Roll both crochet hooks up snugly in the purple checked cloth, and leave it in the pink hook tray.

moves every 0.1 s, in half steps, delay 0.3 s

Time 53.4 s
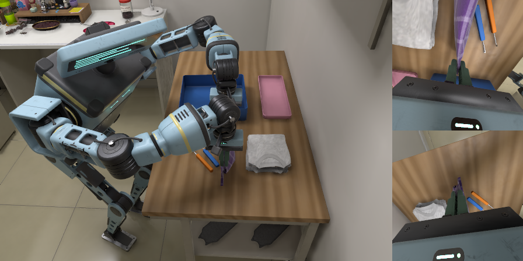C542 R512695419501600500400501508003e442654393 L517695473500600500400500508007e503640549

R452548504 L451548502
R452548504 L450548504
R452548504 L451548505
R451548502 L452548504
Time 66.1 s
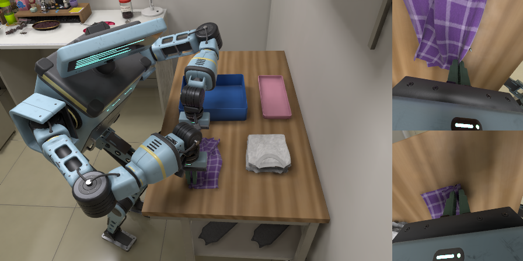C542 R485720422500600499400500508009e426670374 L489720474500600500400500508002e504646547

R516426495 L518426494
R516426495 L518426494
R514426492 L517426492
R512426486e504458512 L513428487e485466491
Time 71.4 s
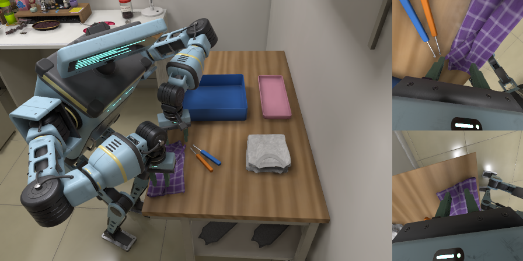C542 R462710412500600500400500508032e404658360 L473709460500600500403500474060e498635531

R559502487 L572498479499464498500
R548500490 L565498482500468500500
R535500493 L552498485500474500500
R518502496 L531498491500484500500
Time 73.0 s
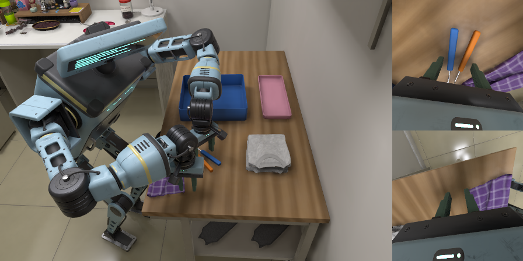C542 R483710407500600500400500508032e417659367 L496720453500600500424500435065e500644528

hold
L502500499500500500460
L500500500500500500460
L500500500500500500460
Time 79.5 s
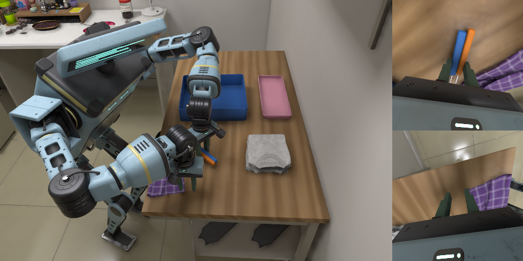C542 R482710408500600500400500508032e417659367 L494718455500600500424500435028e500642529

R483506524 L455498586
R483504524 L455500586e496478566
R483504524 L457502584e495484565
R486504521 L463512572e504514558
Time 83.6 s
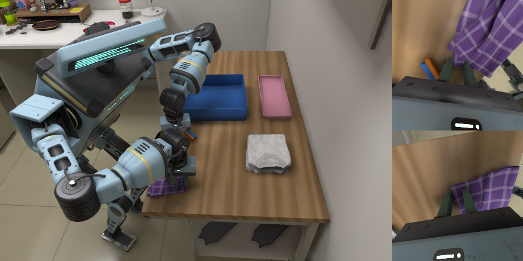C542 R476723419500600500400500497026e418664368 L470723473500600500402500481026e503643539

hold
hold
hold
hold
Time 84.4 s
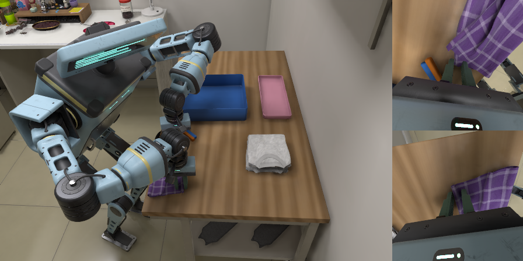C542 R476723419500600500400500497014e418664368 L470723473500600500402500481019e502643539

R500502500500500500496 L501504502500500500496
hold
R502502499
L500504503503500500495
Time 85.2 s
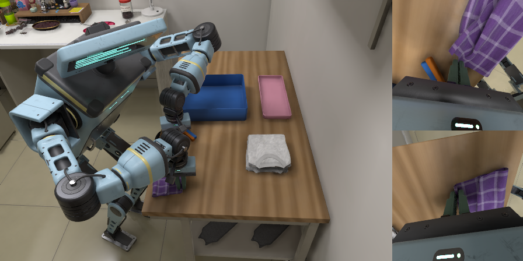C542 R476723418500600500400500497007e418664368 L470723474500600500402500481002e503643539

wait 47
R500492500 L500494500
R501484502 L499484498
R501486502500500500495 L499484498
hold
hold
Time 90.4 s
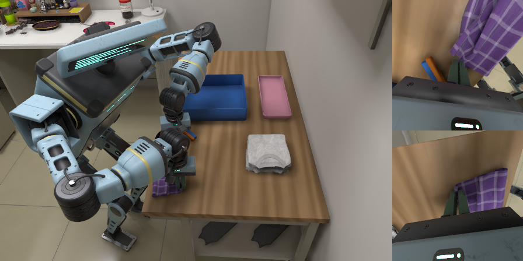C542 R476721419500600500400500497007e418664368 L470721473500600500402500481002e502642540

hold
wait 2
R517488486 L527492489499502498500
R539474475499500498500 L555484480499504498500
R555464470499502496500e514476512 L573476476500506497500
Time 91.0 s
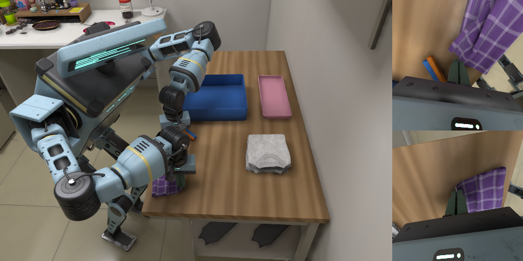C542 R476721419500600500400500497002e418663368 L470720474500600500402500481002e502642540

R563458471498504494500 L580470476501508494500
R568454477499504493500 L584462478499508493500
R571454483499504493500 L584460480499508493500
R571452488498504491500 L583458483499508493500e494484499
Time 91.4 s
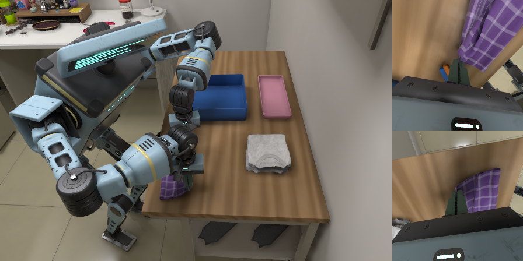C542 R485715414502600500400502498002e420661369 L482716469502600500401502484002e503642541

R569450492498504491500 L580454486501510492500
R561444493499504493500 L575446489501510492500
R556438494499504493500 L569440492498508491500
R549430495499504493500e523464536 L561432493498508491500
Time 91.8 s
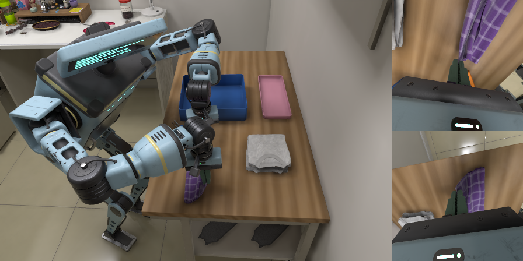C542 R502703410508600499400508501002e429656377 L502706465507600500401507491002e502639542

R540426496499504493500e519462534 L552424495501510492500
R530420497498504491500e512462529 L542416495501510492500
R523420497498502491500e508460527 L532414495501508494500
R517416499501502492500 L523408497499508493500
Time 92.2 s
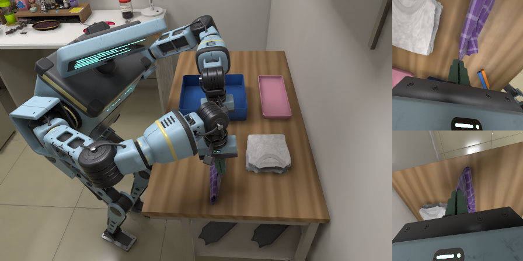C542 R512690409512599499401512504002e434651383 L514694464513599499401512497002e501636542

R513418500501504494500 L514410499501508492500
R508416501501504494500 L510408497502508493500
R507418499499502493500 L509412498501506494500
R506430498499502496500 L507422499500504497500
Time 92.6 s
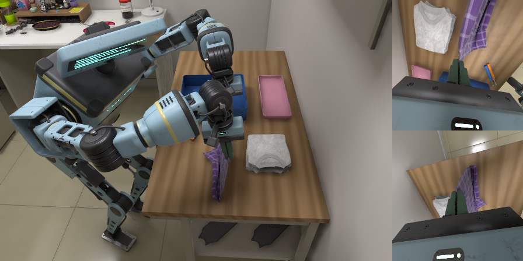C542 R517673409518598499402518506002e436642389 L521674463518598498402518504002e497629540

R506444501 L506438501
R503470500 L503464500
hold
hold
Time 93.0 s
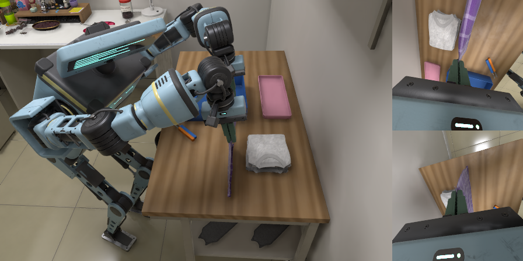C542 R518655409521598498403521508002e438633398 L523655463520598499402520508002e492622536

R500500500
hold
hold
R501500502
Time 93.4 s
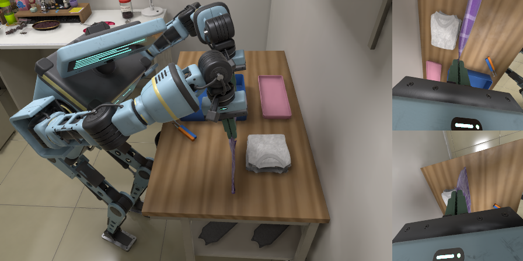C542 R518654408521598498403521508002e438632399 L523654463520598499402521508002e491621535

R503500500 L503500500
hold
hold
hold
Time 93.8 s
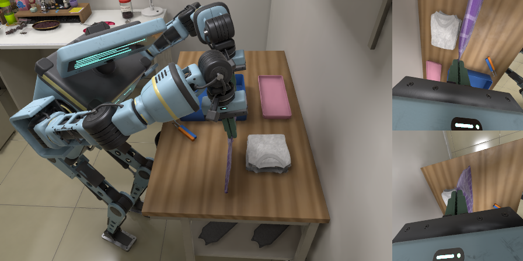C542 R518654409521598498403521508002e438632399 L523654463521598499402521508002e491621535

hold
hold
hold
hold
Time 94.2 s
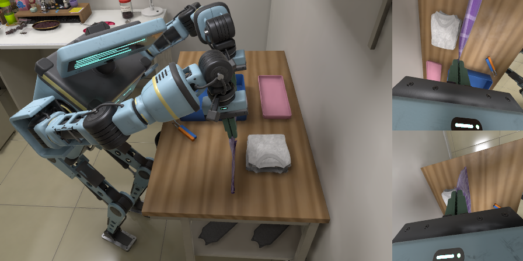C542 R519654409521598498403521508002e438632399 L523654463521598499402521508002e491621535

hold
hold
hold
hold
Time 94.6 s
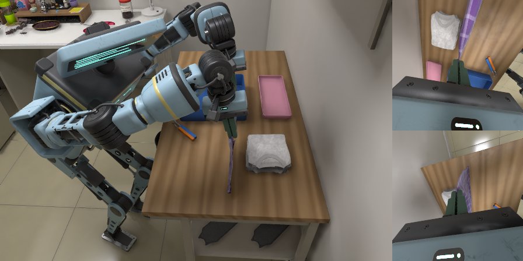C542 R519654409521598498403521508002e438632399 L523654463521598499402521508002e491621535

hold
hold
hold
hold
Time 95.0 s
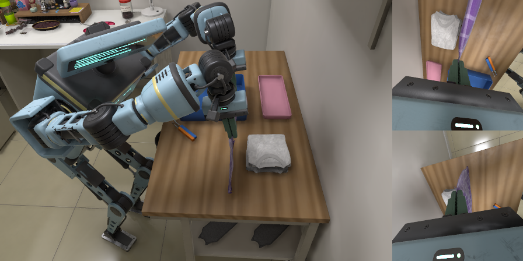C542 R519654409521598498403521508002e438632399 L523654463521598499402521508002e491621535

hold
hold
hold
hold
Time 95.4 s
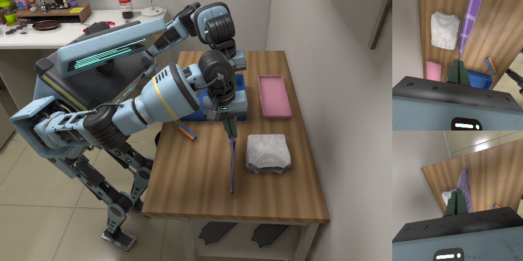C542 R519654409521598498403521508002e438632399 L523654463521598499402521508002e491621535

hold
hold
hold
R498524501 L498524501
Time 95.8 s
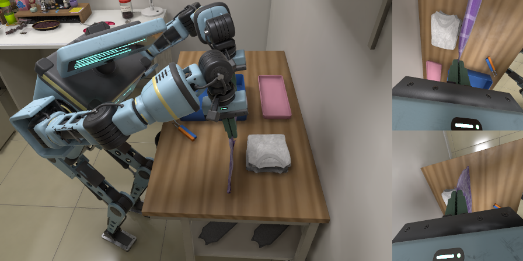C542 R519654409521598498403521508002e438632399 L523654463521598499402521508002e491621535

R496548501e490518467 L493550501e511512517
R477562500501500504500 L476562501500500503500e513514523
R451562502 L452562504501500504500e513512523
R438560505502500506500 L438560505499500506500e512512521
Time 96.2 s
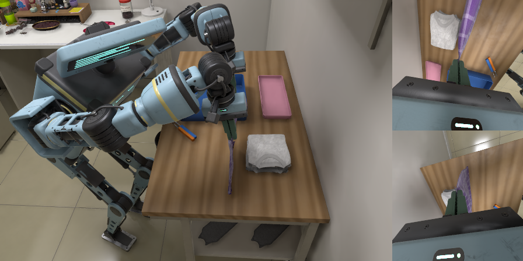C542 R518657409521598498403521507002e438633398 L523657463521598499402521508002e492622536

R435558505502500509500 L435558505501500507500
R437560506502500509500 L437558506502500509500
R438558505501500507500 L438558505500500510500
R437560504502500509500 L437560504502500509500e519534505
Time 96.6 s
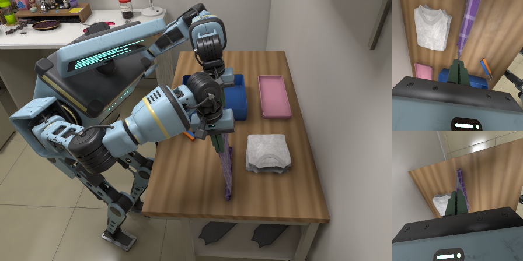C542 R508671409518598498402518508002e431639385 L512670464518598499402518508002e495624541

R437560504502500509500 L438560505501500507500e520540497
R440560504500500510500 L438562505501500507500
R438560505500500510500e467522470 L438560505502500509500
R438560505502500509500 L438560505500500510500
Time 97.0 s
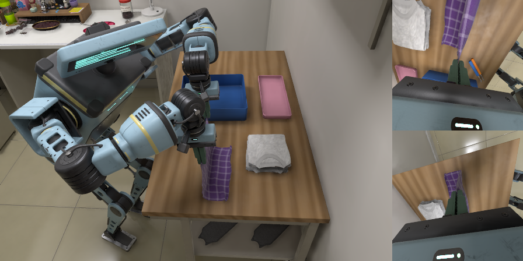C542 R494683410512599499401512508002e424646375 L499683465512599500401512508002e498629543

R440562504502500509500 L440560504499500508500
R440562504501500507500 L441562505501500507500
R440560504501500507500 L438562505502500509500
R438560505501500507500 L437560504
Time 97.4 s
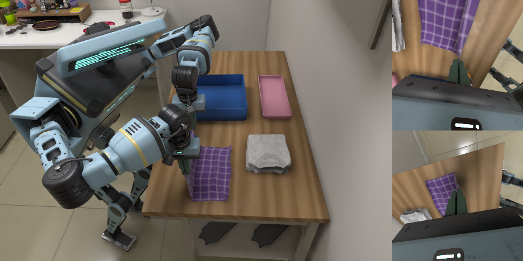C542 R481697411506600499400506508002e417651368 L485696466506600500400506508002e500635542

R438560505e467522480 L438558505501500504500e500514474
R440556504e462518481 L441556505
R442552504 L442552504
R452542504 L451542502
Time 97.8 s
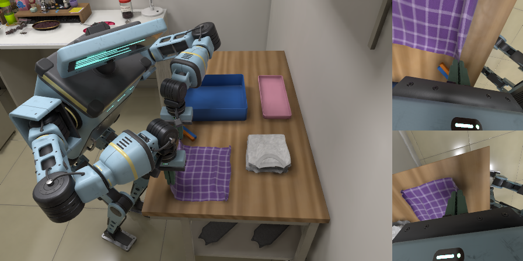C542 R468710413501600500400501508002e410658363 L472710467501600500400501507002e502641538

R467532503501500502522 L467530503500500500522
R483516501 L484516502
hold
R500500500 L500500500
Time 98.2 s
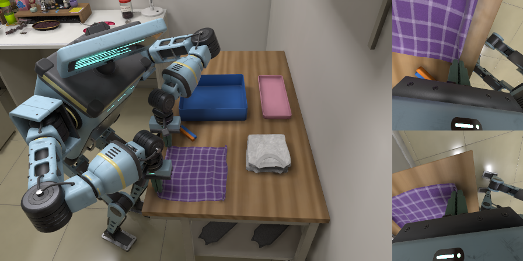C542 R456720413501600500400501508002e402662359 L461720468500600501400500508002e501644531

L500496500
R500496500 L500474500
R500492500500500500508 L502450503500498500524
R500486500 L511450517500488500500
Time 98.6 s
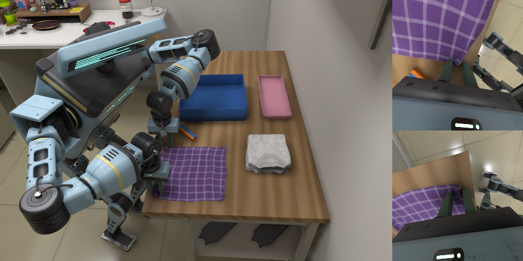C542 R455721413500600500400500508024e401664359 L459721468500600501400500508024e501645530

R500484500 L521462530500476500500
R501484502 L525480536500468500500
R500482500 L527492538500466500500
R500480500 L525500539500464500500
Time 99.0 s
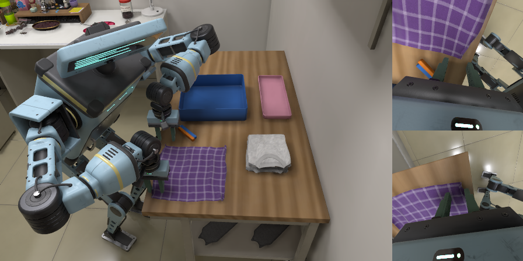C542 R455719413500600500400500508032e401663359 L462712471500600500400500498048e501640536

R500482500 L527500538500464500500e502492549
R502484499 L527500538500464500500e500490548
R502486499 L525500536500464500500
R502488499 L524500537500462500500
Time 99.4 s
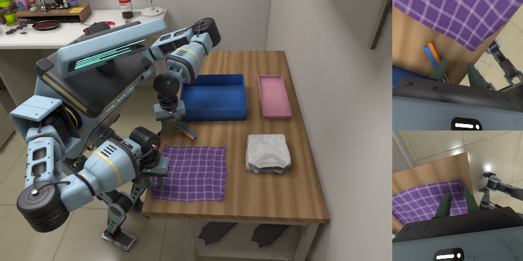C542 R455715413500600500400500508032e400661359 L466711478500600500403500476048e502639544

R503492498 L527498538500464500500
R504496495 L525500536502466499500
R504500495 L523500533502468499500
R502502496 L513500520500480500500
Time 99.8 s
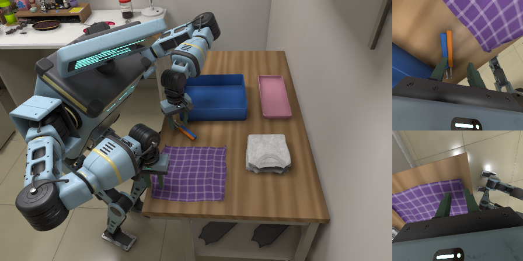C542 R455713413500600500400500508032e400660359 L472710486500600500414500450048e502638555

hold
hold
hold
hold
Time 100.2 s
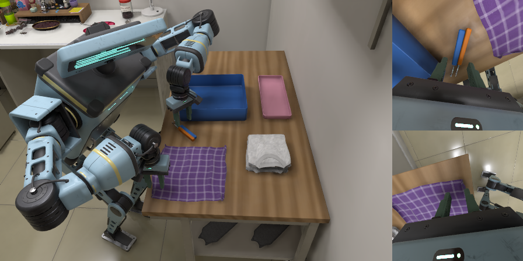C542 R456712412500600500400500508032e400660359 L476710492500600500424500435048e502639563

L499518498500500500504
L498536497
L498546497e507516487
L499544498
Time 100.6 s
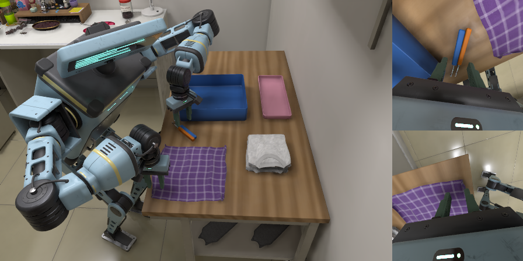C542 R456713412500600500400500508032e400660359 L476711492500600500424500435048e502639563

L500534500
L500522500
L500512500
hold
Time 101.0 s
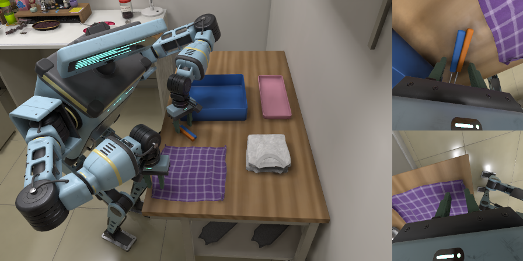C542 R456713412500600500400500508032e400660359 L475720492500600500424500435052e503643561

hold
L500500500500500500460
L500500500500500500460
L500500500500500500460
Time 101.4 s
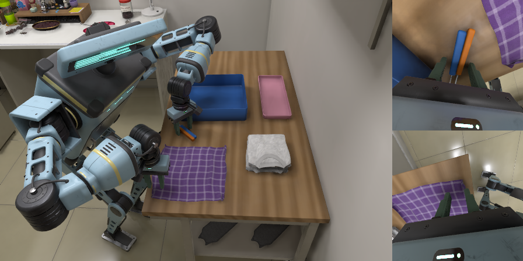C542 R456713412500600500400500508032e400660359 L475722492500600500424500435052e504644560

L500500500500500500466
hold
hold
hold
